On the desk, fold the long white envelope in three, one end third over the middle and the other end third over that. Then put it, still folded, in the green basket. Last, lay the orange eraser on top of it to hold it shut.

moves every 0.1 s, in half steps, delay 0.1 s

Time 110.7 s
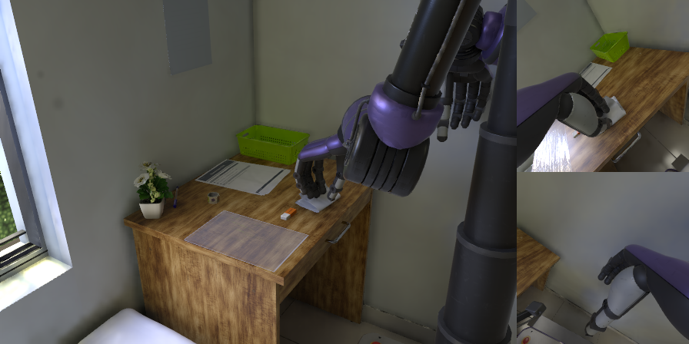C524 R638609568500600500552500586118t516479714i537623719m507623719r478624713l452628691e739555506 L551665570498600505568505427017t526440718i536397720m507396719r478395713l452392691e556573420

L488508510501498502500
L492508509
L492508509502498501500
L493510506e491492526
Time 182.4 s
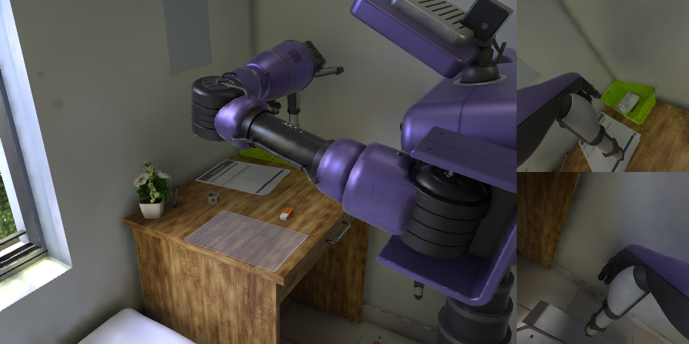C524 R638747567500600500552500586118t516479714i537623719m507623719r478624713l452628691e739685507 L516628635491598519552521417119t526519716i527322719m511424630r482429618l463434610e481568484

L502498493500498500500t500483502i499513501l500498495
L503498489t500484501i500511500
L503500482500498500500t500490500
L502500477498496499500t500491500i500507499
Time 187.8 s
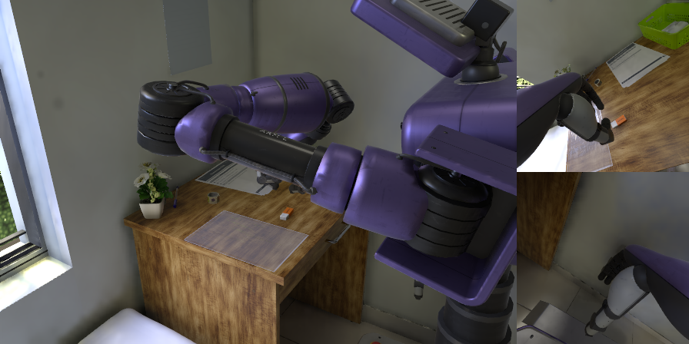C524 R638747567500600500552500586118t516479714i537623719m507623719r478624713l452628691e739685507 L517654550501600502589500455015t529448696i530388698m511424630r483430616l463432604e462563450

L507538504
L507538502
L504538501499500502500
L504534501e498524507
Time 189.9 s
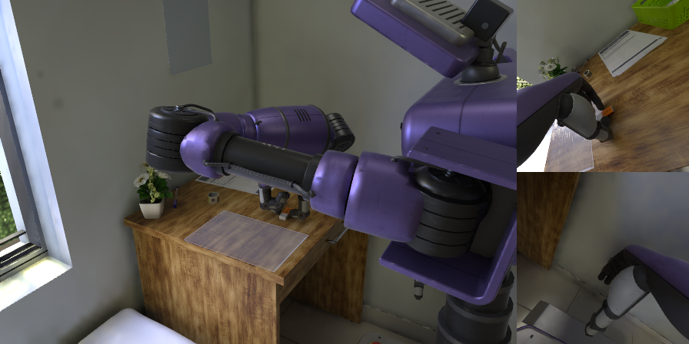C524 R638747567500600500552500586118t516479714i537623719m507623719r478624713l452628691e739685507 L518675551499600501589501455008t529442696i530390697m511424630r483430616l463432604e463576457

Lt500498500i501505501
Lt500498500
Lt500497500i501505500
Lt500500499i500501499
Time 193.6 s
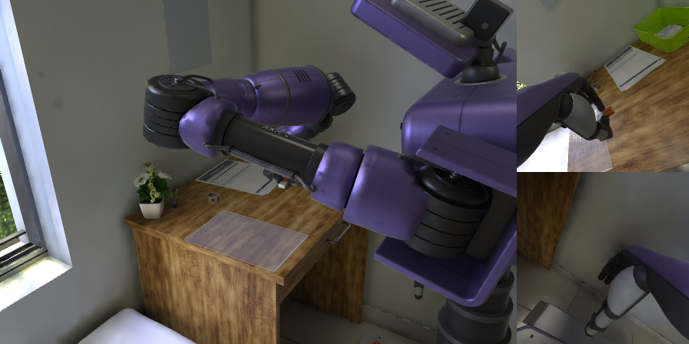C524 R638747567500600500552500586118t516479714i537623719m507623719r478624713l452628691e739685507 L518649555500600500587501452003t530439696i531397697m511421609r482426598l461427589e464561454

L493472606508522506500e513508530
L493472610510522505500e509508524
L491472611514522504500
L493470610516522506500
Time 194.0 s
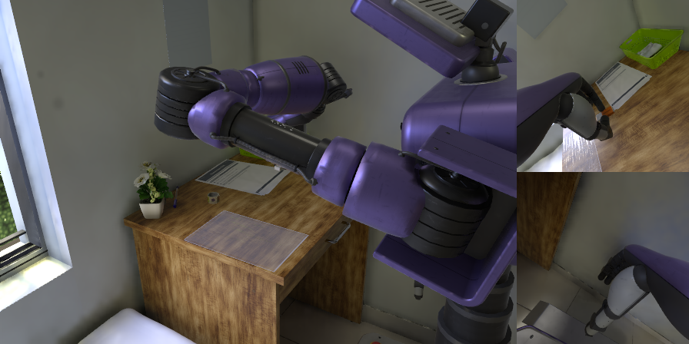C524 R638747567500600500552500586118t516479714i537623719m507623719r478624713l452628691e739685507 L516645578496600502579504439003t530439696i531397697m511421609r482426598l461427589e469558462

L491472611516522506500e507524525
L491472611516522506500e510524528
L492472609516520506500e510522526
L492476607518518505500e511530530
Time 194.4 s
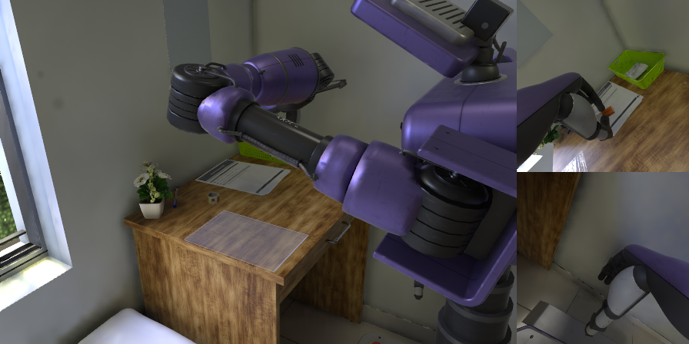C524 R638747568500600500552500586118t516479714i537623719m507623719r478624713l452628691e739685507 L513639603494600507567509426003t530439696i531397697m511421609r482426598l461427589e474559470

L493480606519516507500e514534535
L494490602516514506500e515540537
L494494600516510504500e521542542
L496496595516508504500e526538545
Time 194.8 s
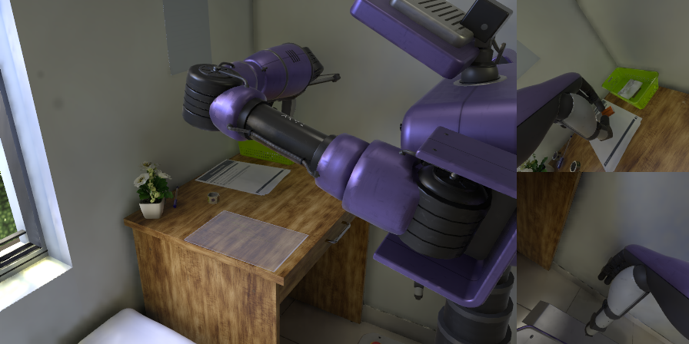C524 R638747568500600500551500586118t516479714i537623719m507623719r478624713l452628691e739686507 L512636627492599512556514418003t530439696i531397697m511421609r482426598l461427589e480561480

L499506590514506504500
L499510588514504504500
L499506588514502504500
L500506587514504504500e541544548
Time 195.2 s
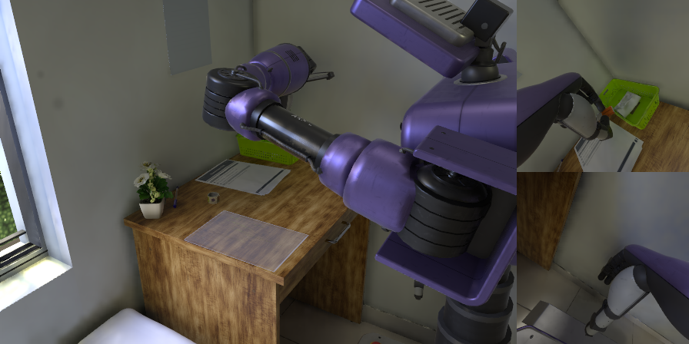C524 R638747568500600500552500586118t516479714i537623719m507623719r478624713l452628691e739685507 L511636647492599515551517416003t530439696i531397697m511421609r482426598l461427589e489566492

L500510587514504504500e549540552
L498510586514502504500
L498514580514502504500
L499526569514500504500
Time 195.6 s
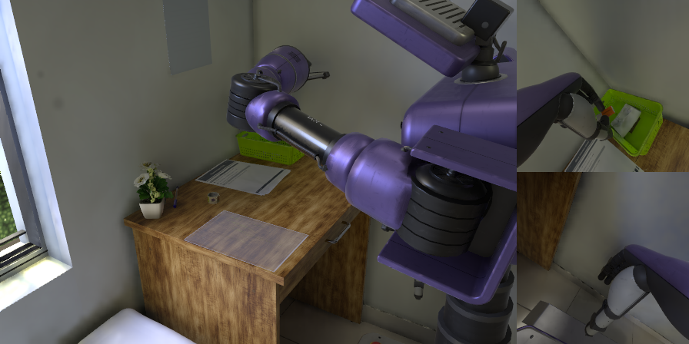C524 R638747568500600500552500586118t516479714i537623719m507623719r478624713l452628691e739685507 L510638667492598518548519415003t530439696i531397697m511421609r482426598l461427589e502571504

R500500500 L499542548e531576528
L501552525512498505500e510580512
L500560506e497566503
L500558500e496552499
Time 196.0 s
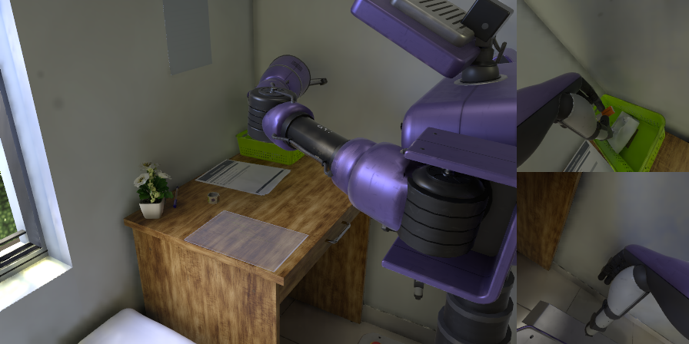C524 R638747568500600500552500586118t516479714i537623719m507623719r478624713l452628691e739686507 L510647678491598520547522415003t530439696i531397697m511421609r482426598l461427589e511582512

L504556499e503548503
L504558499502498501500
L502550499e515556508
L502538499e514562506
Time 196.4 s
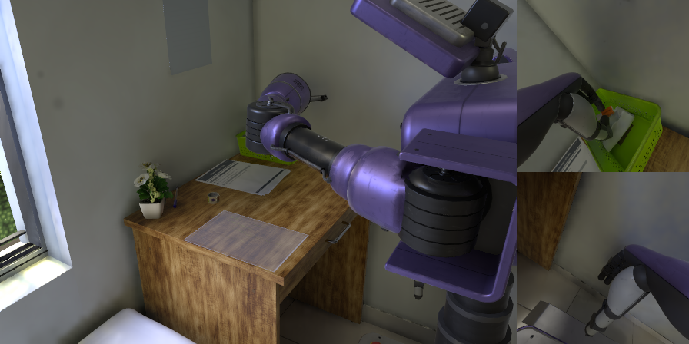C524 R638747568500600500552500586118t516479714i537623719m507623719r478624713l452628691e739686507 L509660679489597523548525416003t530439696i531397697m511421609r482426598l461427589e510590511

L500528500
L501526502
L499518504
L501518502
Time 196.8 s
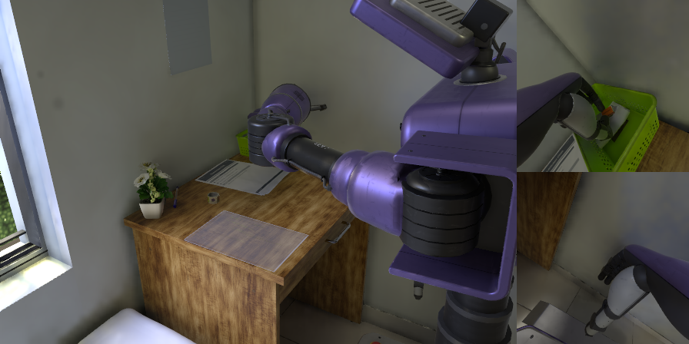C524 R638747568500600500552500586118t516479714i537623719m507623719r478624713l452628691e739686507 L509668679489597523548526416003t530439696i531397697m511421609r482426598l461427589e511597512

L498516501i501509497r500499499
L496514499
hold
L501502498
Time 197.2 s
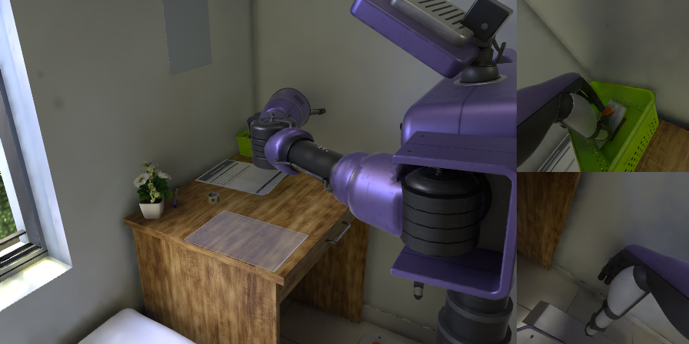C524 R638747568500600500552500586118t516479714i537623719m507623719r478624713l452628691e739686507 L508672680489597523548525416003t530439696i531397698m511421609r482425598l461427589e512600513

hold
hold
Lt501492497
Lt501496498i501504498m500501505r500501503l501501503
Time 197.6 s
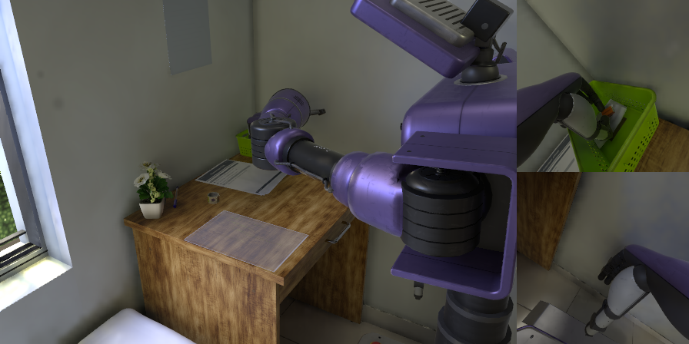C524 R638747568500600500552500586118t516479714i537623719m507623719r478624713l452628691e739686507 L508672680489597523548526416003t530439696i531397698m511421609r483425598l461427589e512600513

Lt500504500i500496499m500503512r500502506l502503509
Lt500509500i499491500m499500514r500504514l501502509
Lt500510500i499490500m499500511r500502508l501503511
Lt500510501m500498507l501502508
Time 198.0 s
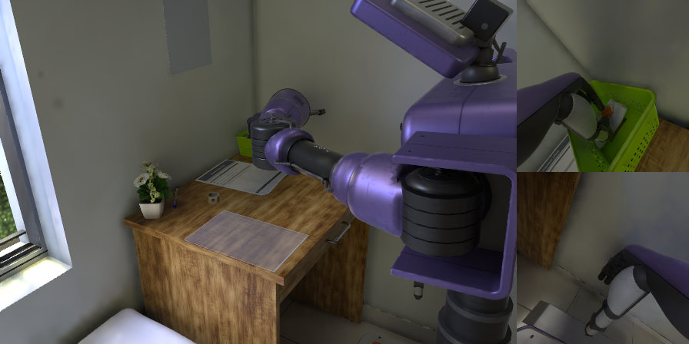C524 R638747568500600500552500586118t516479714i537623719m507623719r478624713l452628691e739686507 L508672680489597523548526416011t529444695i530390698m511423622r483429608l462430597e512600513

Li500498500m500500504r500500504l501502506
Lt499505501m500500503
Lm500501502r500500504
Lt499503501m500501502r500500503
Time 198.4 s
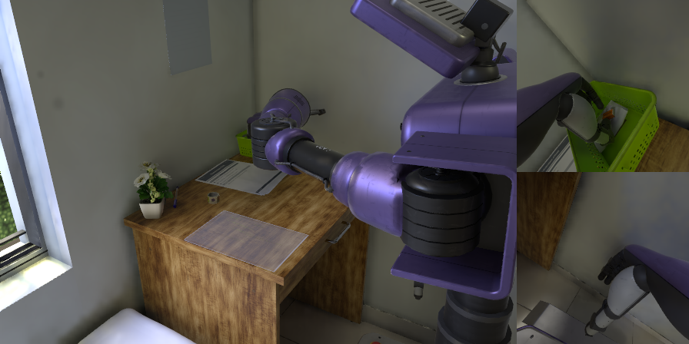C524 R638747568500600500552500586118t516479714i537623719m507623719r478624713l452628691e739686507 L508672680489597523548526416019t530450695i530386698m511423628r483429613l463432605e512600513

Lt499502501m500501502
hold
Lt500501501
Lt500500501
hold
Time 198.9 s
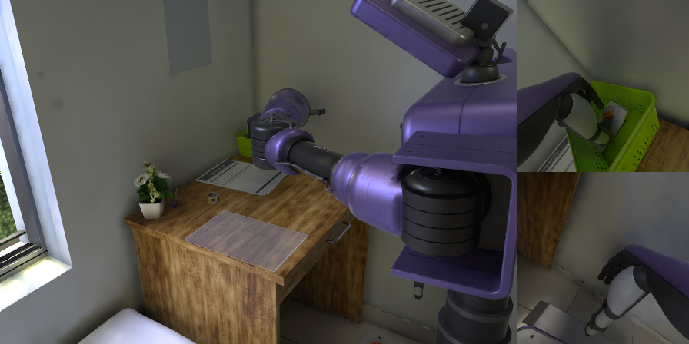C524 R638747568500600500552500586118t516479714i537623719m507623719r478624713l452628691e739686507 L508672680489597523548526416019t529451696i530386698m511424630r483429616l463432605e512600513

Lt500500501
L501498498t500500501
L501488498t500499501
L503478497
L503468497t500499500
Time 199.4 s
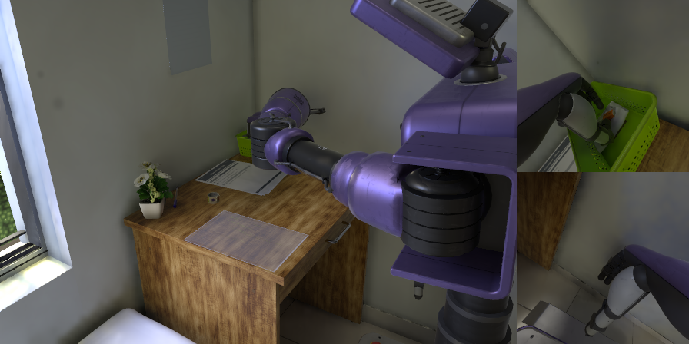C524 R638747568500600500552500586118t516479714i537623719m507623719r478624713l452628691e739686507 L508670680489597523548526416018t529450697i530386698m511424630r483429616l463432605e512600512

L503464497t500499499
L501454496
L502442493
L505428490
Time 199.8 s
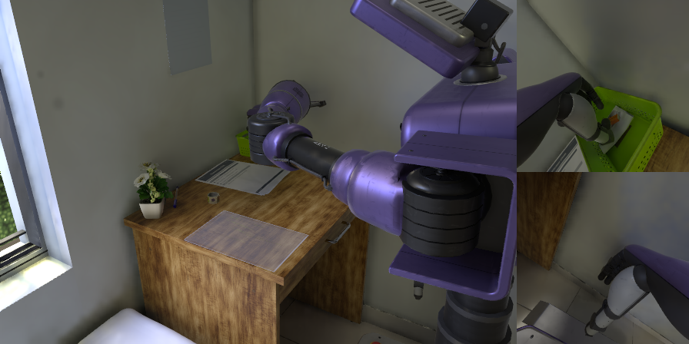C524 R638747568500600500552500586118t516479714i537623719m507623719r478624713l452628691e739686507 L508662680489596524548526416017t529449696i530386698m511424630r483429616l463432605e511596512

L509422487
L509418487499502498500e499468498
L509420481e498464499
L511424459498502499500
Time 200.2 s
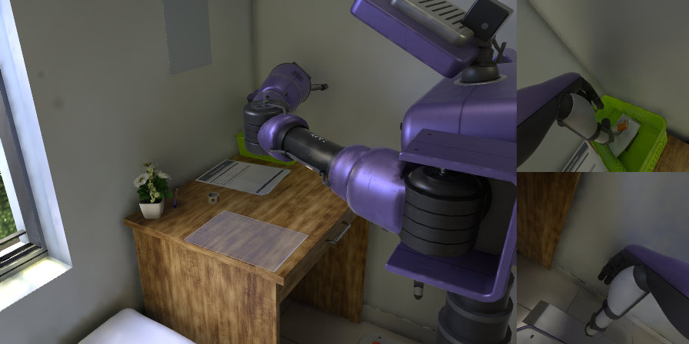C524 R638747568500600500552500586118t516479714i537623719m507623719r478624713l452628691e739686507 L509645678489596525548527416017t529449696i530386698m511424630r483429616l463432605e508588510

L518436434
L520454411496500499500
L523464400493498498500e444462452
L526470395490498495500e452440449
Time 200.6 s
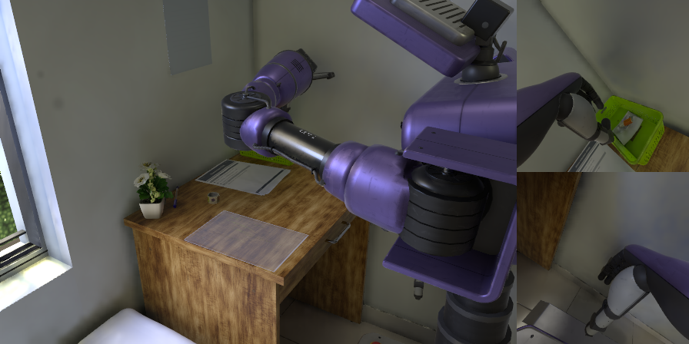C524 R638747568500600500552500586118t516479714i537623719m507623719r478624713l452628691e739685507 L513632662488596526548529417017t529449696i530386698m511424630r483429616l463432605e496581501

L525468393488498495500e456452448
L523468393486498496500e462474455
L523476393e467480460
L525470399484500496500e472478460
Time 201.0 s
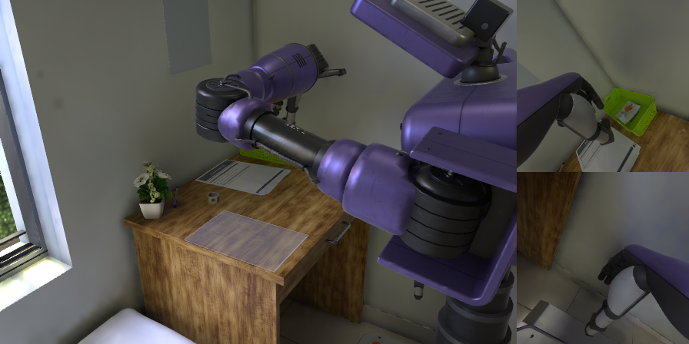C524 R638747568500600500552500586118t516479714i537623719m507623719r478624713l452628691e739686507 L518626639489596526551528418017t529449696i530386698m511424630r483429616l463432605e483570487

L523474402484498496500e474482462
L517480424e484484473
L512488449
L508494477489500497500
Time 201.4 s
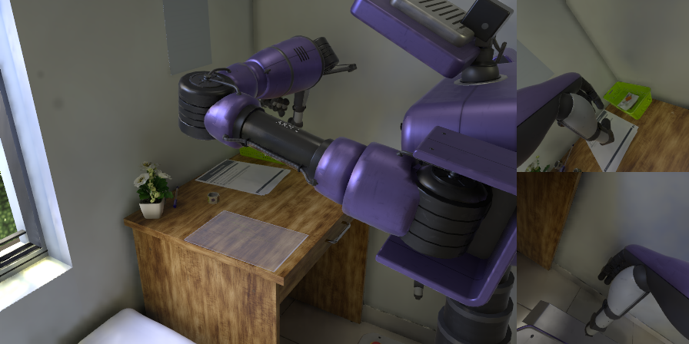C524 R638747568500600500552500586118t516479714i537623719m507623719r478624713l452628691e739686507 L522621620490597523552525418017t529449696i530386698m511424630r483429616l463432605e476564476

L504500493
hold
L504498499
hold
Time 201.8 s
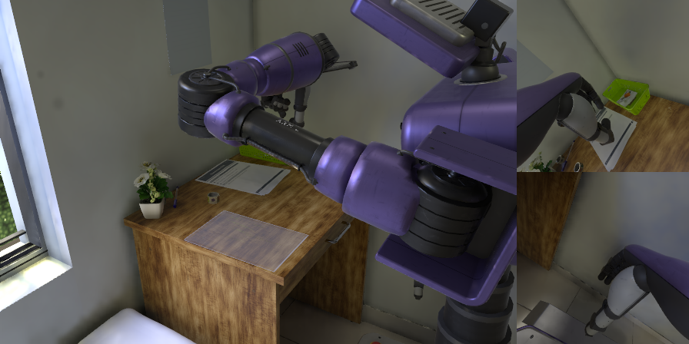C524 R638747568500600500552500586118t516479714i537623719m507623719r478624713l452628691e739685507 L523621618491598519552521417017t529449696i530386698m511424630r483429616l463432605e476563476

hold
hold
hold
hold
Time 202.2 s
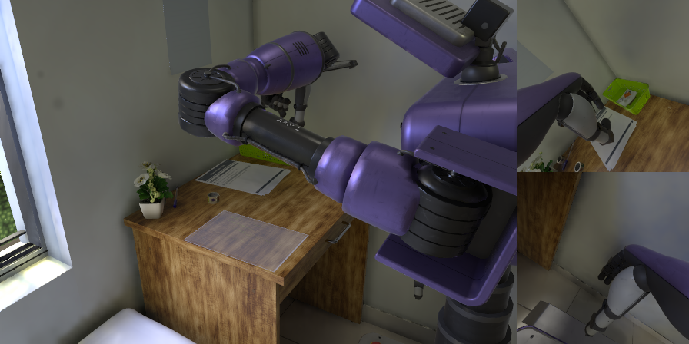C524 R638747568500600500552500586118t516479714i537623719m507623719r478624713l452628691e739685507 L523620618491598519552521417017t529449696i530386698m511424630r483429616l463432605e476563476

hold
hold
hold
hold
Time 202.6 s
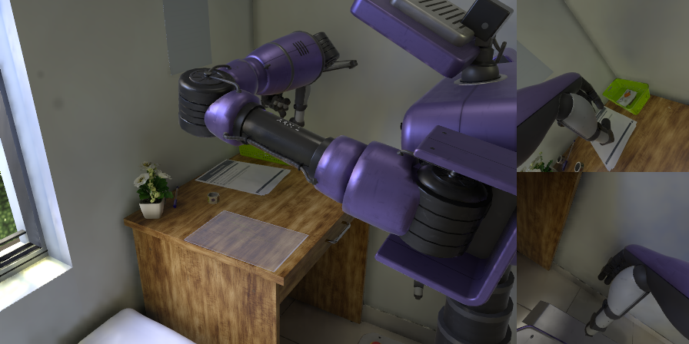C524 R638747568500600500552500586118t516479714i537623719m507623719r478624713l452628691e739685507 L523620618491598519552521417017t529449696i530386698m511424630r483429616l463432605e476563476

done
